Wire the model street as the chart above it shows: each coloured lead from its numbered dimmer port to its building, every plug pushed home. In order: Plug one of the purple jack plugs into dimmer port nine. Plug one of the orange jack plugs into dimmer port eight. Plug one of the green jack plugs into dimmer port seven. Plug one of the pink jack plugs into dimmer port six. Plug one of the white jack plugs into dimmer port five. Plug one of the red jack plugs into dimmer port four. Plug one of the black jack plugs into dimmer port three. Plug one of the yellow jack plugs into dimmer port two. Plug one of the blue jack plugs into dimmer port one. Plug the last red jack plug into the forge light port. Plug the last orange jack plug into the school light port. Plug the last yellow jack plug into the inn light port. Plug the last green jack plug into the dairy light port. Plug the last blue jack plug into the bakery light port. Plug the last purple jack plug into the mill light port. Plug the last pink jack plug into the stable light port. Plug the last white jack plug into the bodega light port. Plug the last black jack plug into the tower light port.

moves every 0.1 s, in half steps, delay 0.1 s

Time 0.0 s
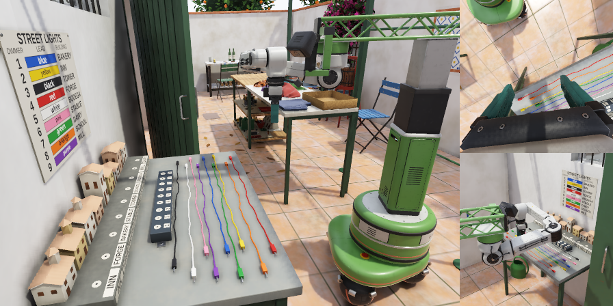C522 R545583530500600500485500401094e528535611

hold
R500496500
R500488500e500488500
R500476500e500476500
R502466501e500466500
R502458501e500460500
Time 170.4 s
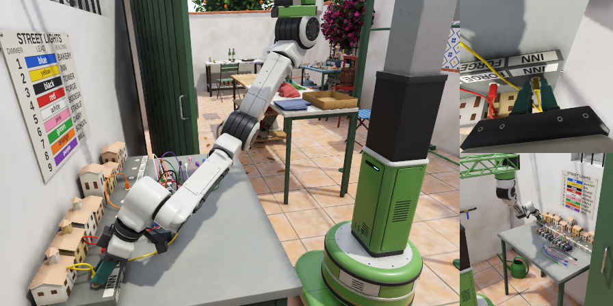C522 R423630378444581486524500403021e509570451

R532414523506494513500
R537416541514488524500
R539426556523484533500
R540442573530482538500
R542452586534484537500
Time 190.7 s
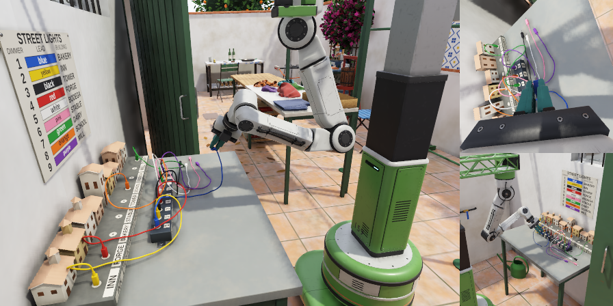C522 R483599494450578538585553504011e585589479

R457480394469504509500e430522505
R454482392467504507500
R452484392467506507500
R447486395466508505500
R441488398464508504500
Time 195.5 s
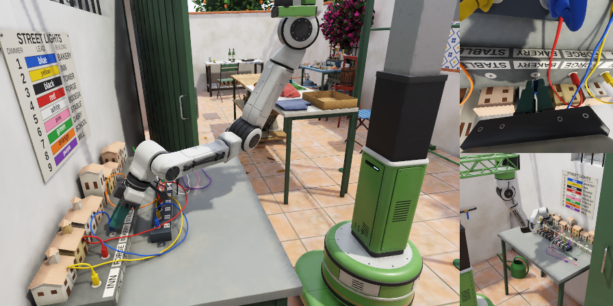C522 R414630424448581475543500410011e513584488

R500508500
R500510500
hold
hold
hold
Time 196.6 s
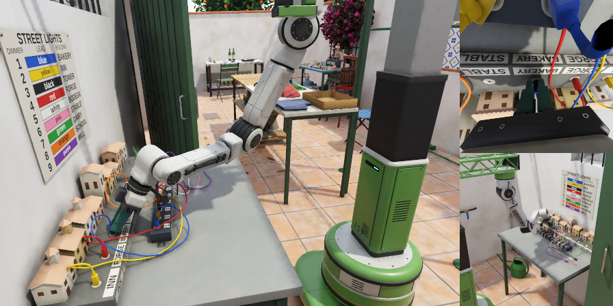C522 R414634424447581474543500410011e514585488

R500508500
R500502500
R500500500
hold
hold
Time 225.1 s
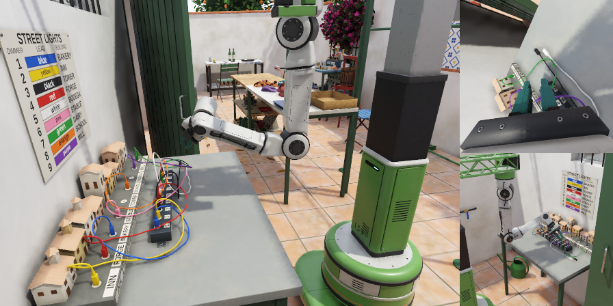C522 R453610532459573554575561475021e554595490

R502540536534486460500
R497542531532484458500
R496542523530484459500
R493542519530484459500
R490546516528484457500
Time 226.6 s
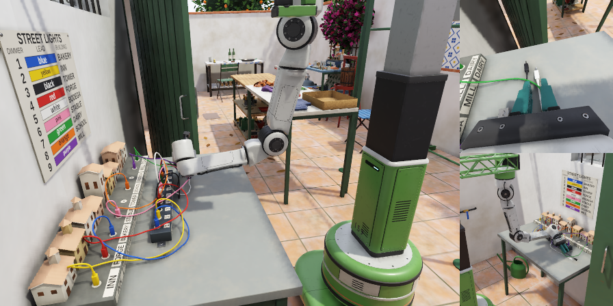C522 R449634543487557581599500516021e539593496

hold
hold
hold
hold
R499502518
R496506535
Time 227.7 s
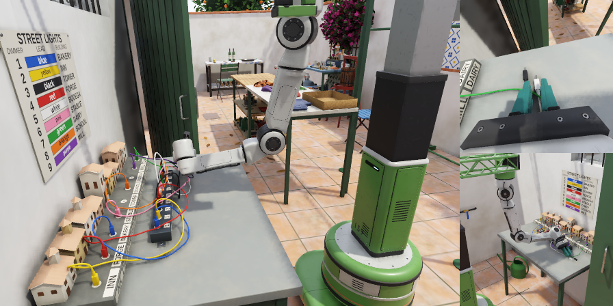C522 R448638552487557581599500515021e537593498

R500516510
R501510506
R500504502
hold
hold
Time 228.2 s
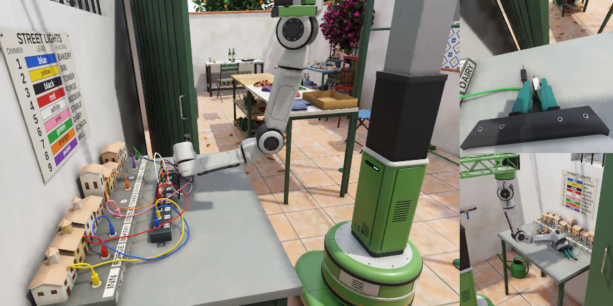C522 R448641554487557581599500516021e536593499

R499500506e500500510
R498500511
R500500510
hold
hold
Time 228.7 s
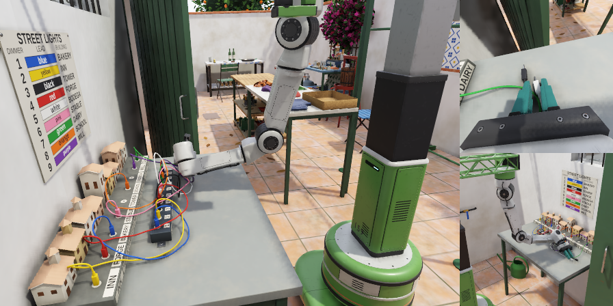C522 R447641556487557581599500516021e536593500

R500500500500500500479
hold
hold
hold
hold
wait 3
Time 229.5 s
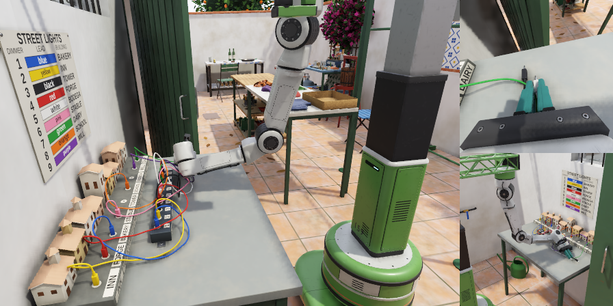C522 R447641556487557581599500516011e536593500

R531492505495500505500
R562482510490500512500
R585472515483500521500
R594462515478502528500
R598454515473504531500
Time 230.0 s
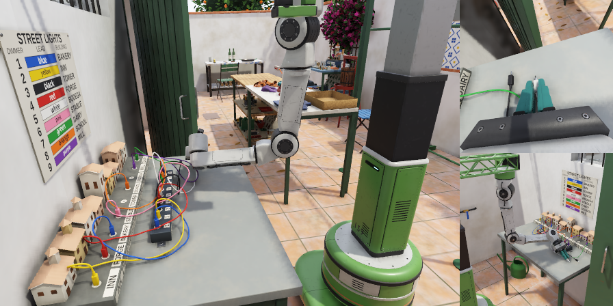C522 R463636558478565573598516514012e555595490

R595450513470504529500
R590444508470502529500
R585436501470504527500
R570426485468504525500
R551420467465504522500
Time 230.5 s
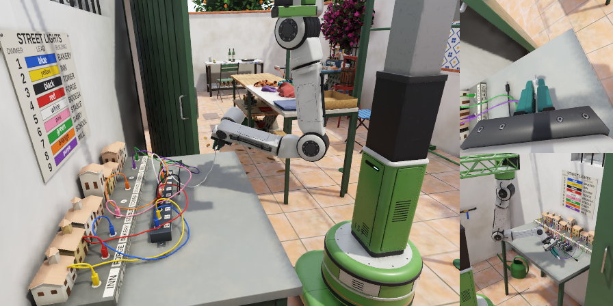C522 R486620559462575554590544503011e573592476

R517420443463504520500e504496485
R480428424462504518500
R450440415460506517500
R435450413460506517500
R427460412461508512500
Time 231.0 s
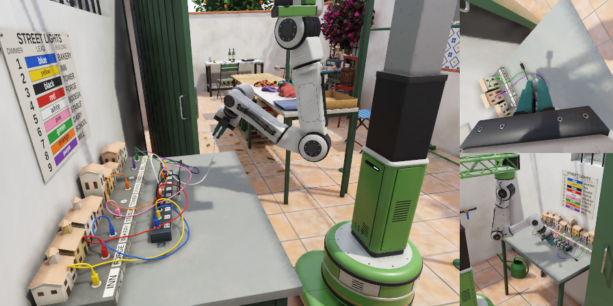C522 R483603542451581531582555483011e571592475

R421466413461508510500
R414468419461510508500
R409472425463512508500
R403478437462512506500
R396484446464514504500
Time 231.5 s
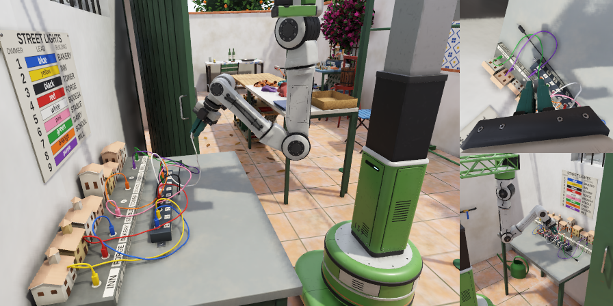C522 R459594519445583506573551455011e553595490

R392488461466516501500
R388492473465518499500
R387498488465520499500
R386504498467522499500e421476561
R387516502469524499500e428472554
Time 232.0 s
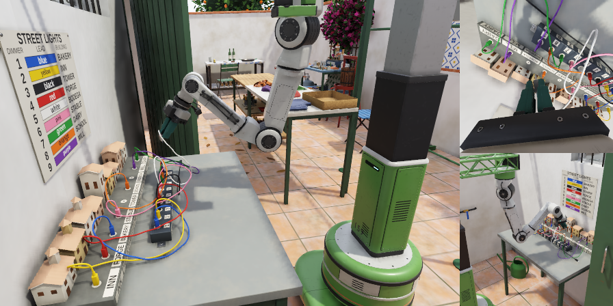C522 R433593513445583491564535432011e535592503

R392530507471526497500
R400548510471528495500
R411564512473530494500
R429580511475530496500
R447586509479530495500
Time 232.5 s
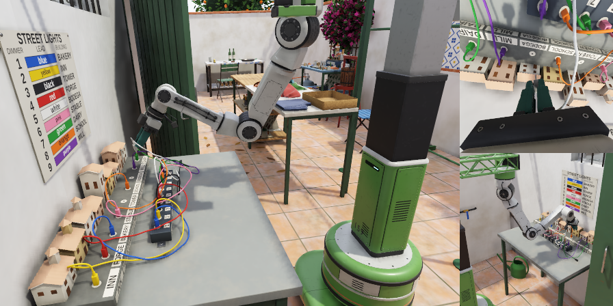C522 R406605515445582482546512412011e519585513

R466582505485524496500
R479570505491516497500
R488558504496510499500
R492548501498506498500
R496540501
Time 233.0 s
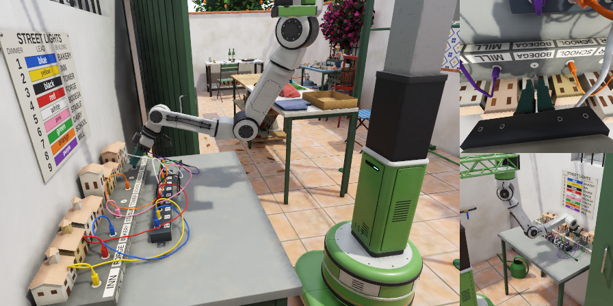C522 R399625516445581482532500405011e515584512

R498530500500502500500
R500516500500502500500
hold
hold
R502504502
R502506500
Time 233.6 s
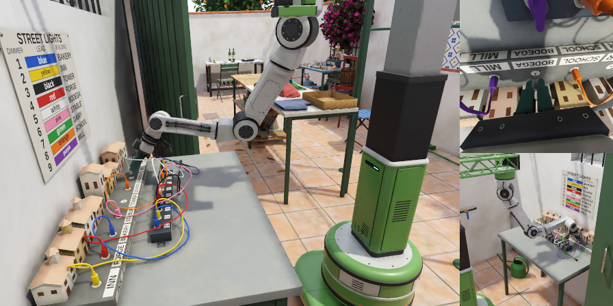C522 R399629516445581482531500405011e515584511

R502508500
R500508500
R500510500
R500510500
R500512500
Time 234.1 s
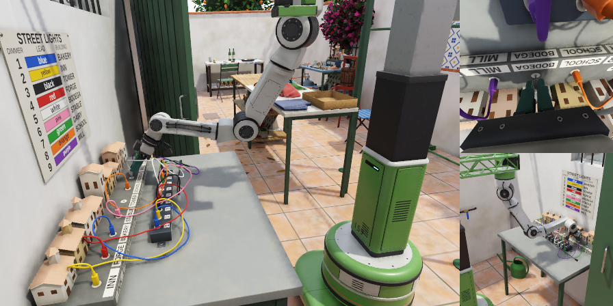C522 R399630516444581482531500405011e515584511

hold
hold
R502504500
R502498500
R502494500
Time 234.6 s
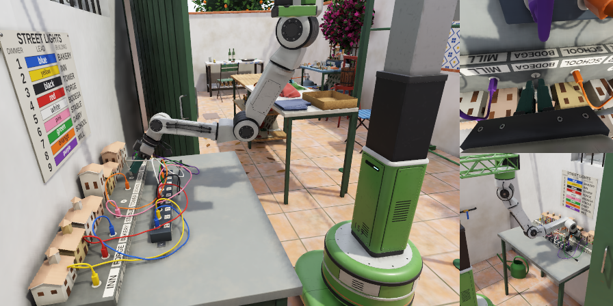C522 R399630516444581482531500405011e515584511

R502490500
R500490500
hold
hold
hold
R500502502
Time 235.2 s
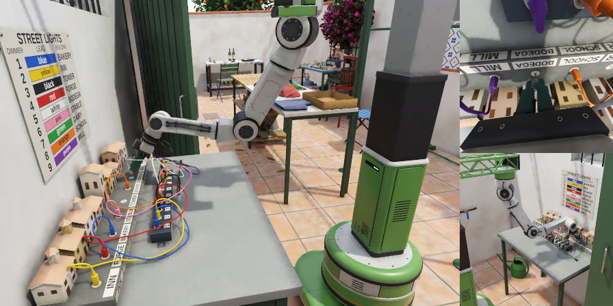C522 R399629516445582482531500405011e515584511

R502506502
R502508502
R502508500
R500508500
R500510500
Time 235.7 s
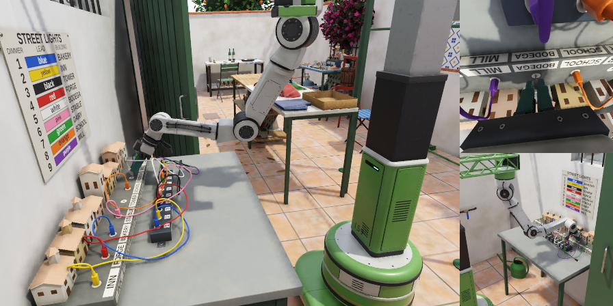C522 R399630516445581482531500405011e515584511

hold
hold
R502504500
R502498500
R502492500
R500488500
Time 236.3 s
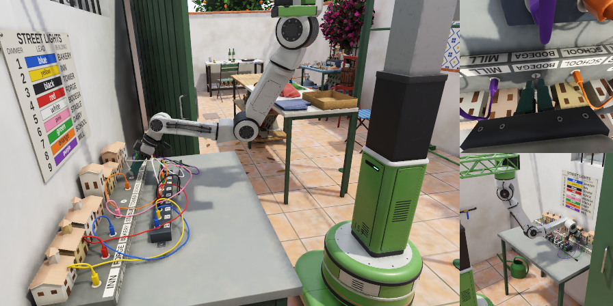C522 R399630516444581482531500405011e515584511

hold
R500496500
hold
hold
R498500498
R495502497
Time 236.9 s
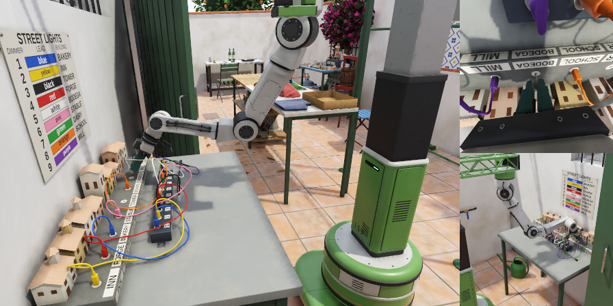C522 R399629516445582482531500405011e515584511

hold
R500504500
R500506500
R500510500
R500508500
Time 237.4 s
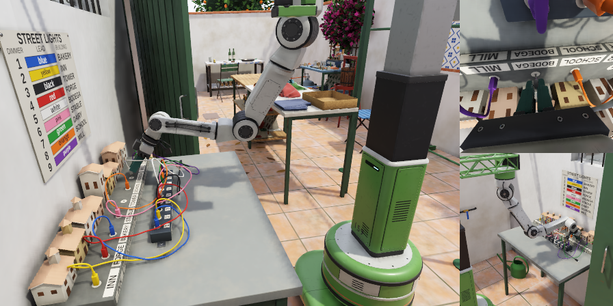C522 R399630516445582482531500405011e514584511

R500508500
hold
R502508500
hold
hold
R502502500
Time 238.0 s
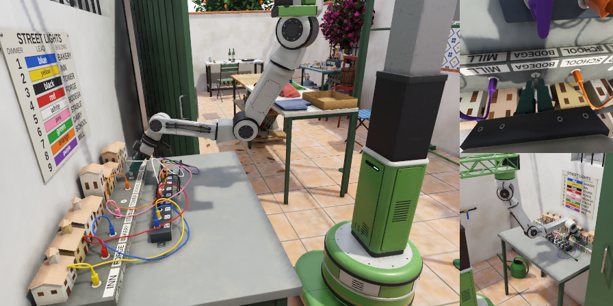C522 R398630515444581482531500405011e515584511

R502496500
R502492500
R500488500
R500490500
R500496500
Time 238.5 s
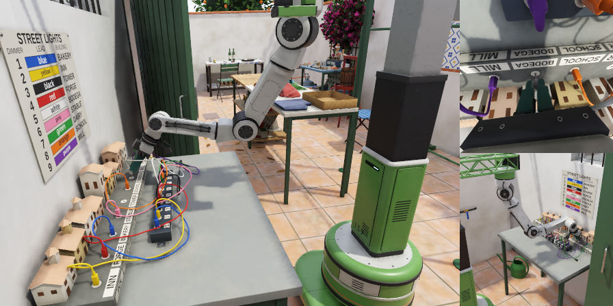C522 R399628515445582482531500405011e515584511

hold
hold
R504500501
R507502503
R505504503
R502504502
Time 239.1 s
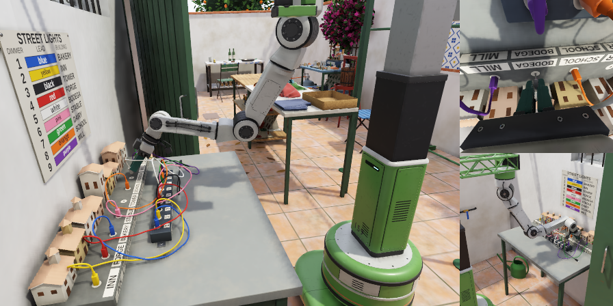C522 R399629516445582482531500405011e515584511

R500506500
R500508500
R500508500
R500508500
R500510500
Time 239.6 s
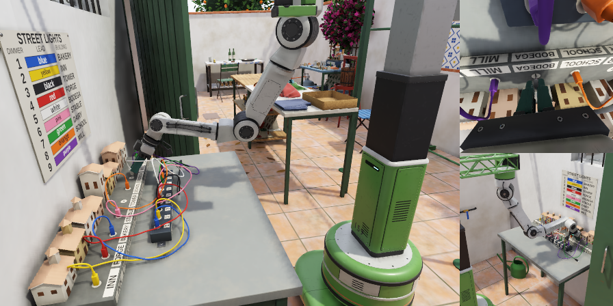C522 R399630516445581482531500405011e515584511

hold
hold
R502502500
R502496500
R502492500
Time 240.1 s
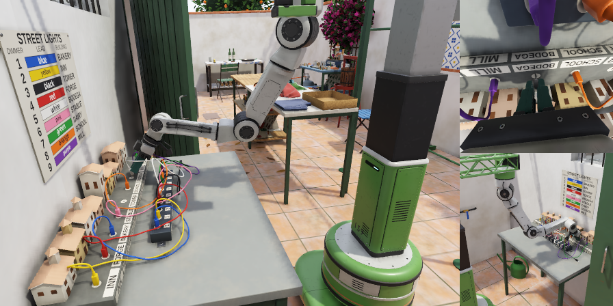C522 R399630516444581482531500405011e515584511

R500488500
hold
R500496500
hold
hold
R496500499
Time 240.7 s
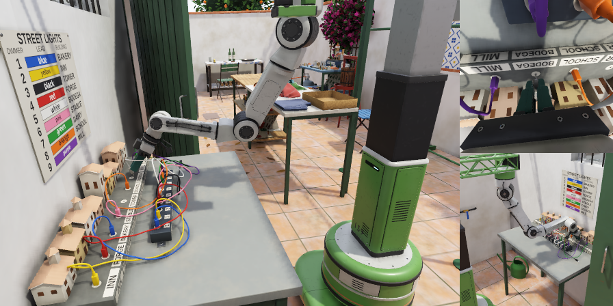C522 R399629516445582482531500405011e515584511

R493500497
R493502497
R498504498
R500506500
R502508500
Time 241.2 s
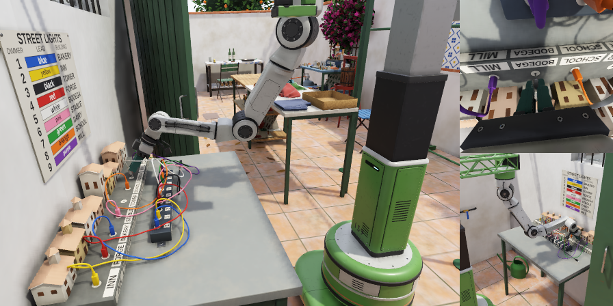C522 R398629515445582483531500405011e514584511

R502510500
R500508500
R500508500
hold
hold
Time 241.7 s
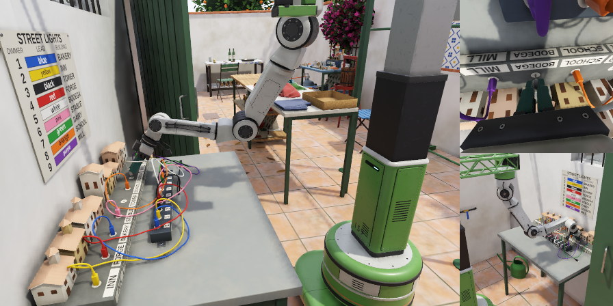C522 R398630515444581482531500405011e514584511

R502516500
R502524500
R504530501
R506534501
R509536503
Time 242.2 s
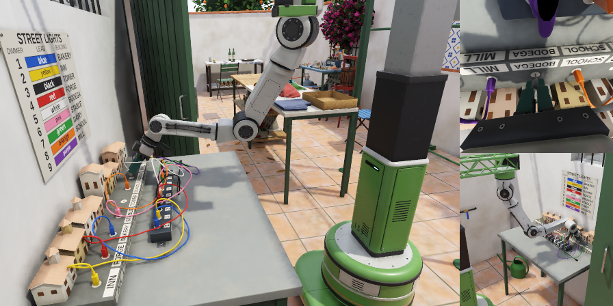C522 R397631515442579481531500405011e515584511

R511532502
R511526502
R511520502
R511518502
hold
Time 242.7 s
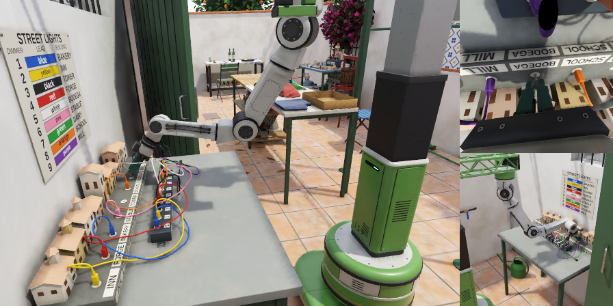C522 R397631515442580482531500405011e514584511

hold
R509508503e497498509
R506502501
R500498500
R492494499
R486494498
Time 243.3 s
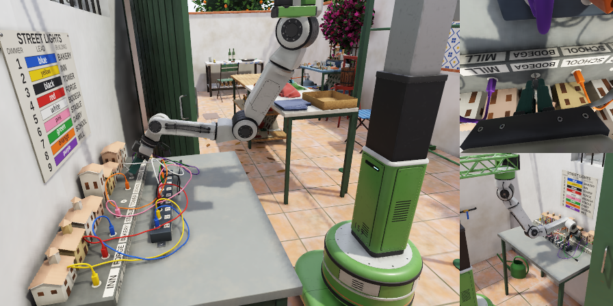C522 R397631515445582482530500405011e513583512

R485496496
R491500497
hold
hold
R502502500
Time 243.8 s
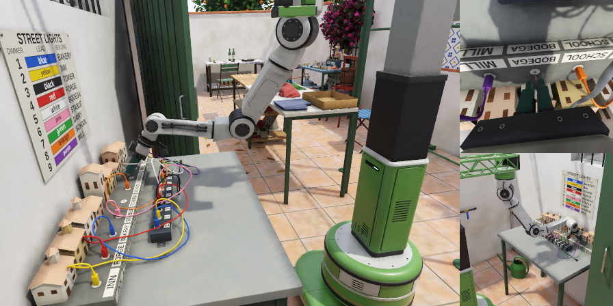C522 R395630515445582482531500405011e511582512

R502504500
R502506500
R502506500
R502504500
R504504501
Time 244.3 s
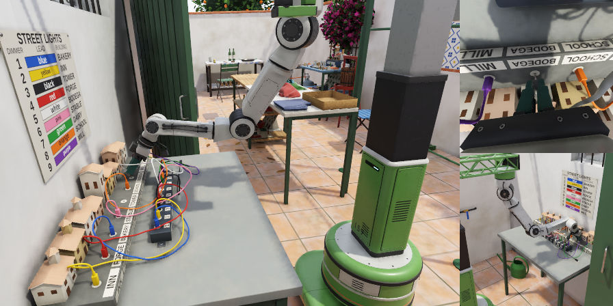C522 R395631515445581482531500405011e512582512

R504502501
R509502503
R511504504
R511504504
R511506504
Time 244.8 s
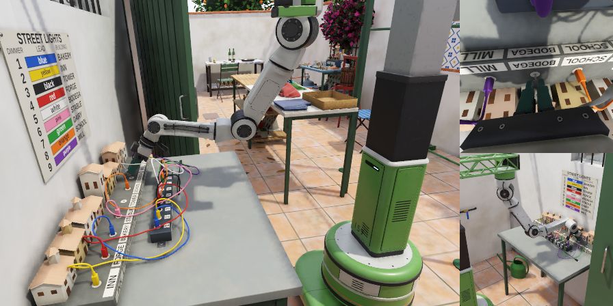C522 R396631515444581482531500405011e513583512

R513506504
R515508506
R513508506
R509510505
hold
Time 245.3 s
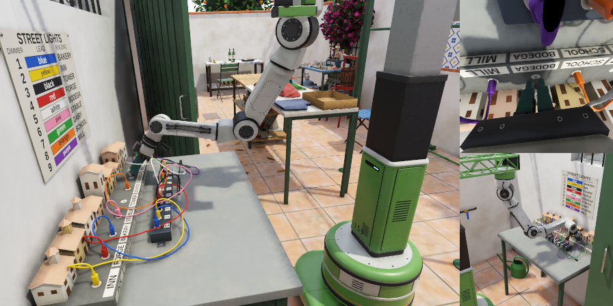C522 R398631515444581482531500405011e515584511

R504508501
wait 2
R504504501
R504502501
R502500502
R502498502
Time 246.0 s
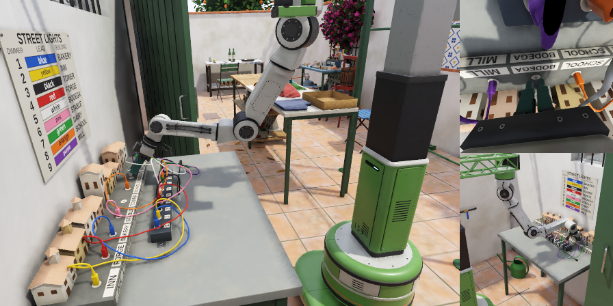C522 R399632515444581482531500405011e515584511

R502500502
R502504502
R502508502
R502510502
R504510501
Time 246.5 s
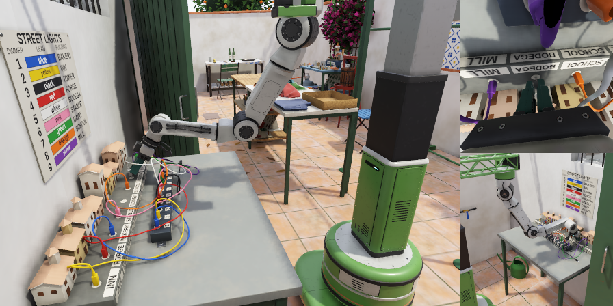C522 R399632516444581482531500405011e515584511

R504510501
hold
R502506502
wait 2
R502510502
R502516502
R502522502
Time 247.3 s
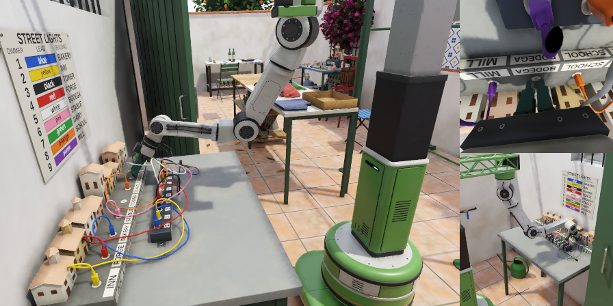C522 R399632516444581482531500405011e515584511

R502526502
hold
hold
R502516500
R502508500
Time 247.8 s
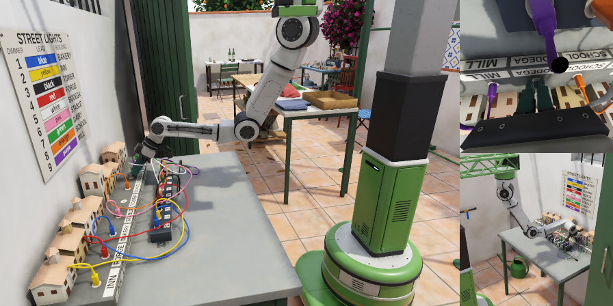C522 R399633516443580482531500405011e516584511

hold
hold
R500504500
R500500500
hold
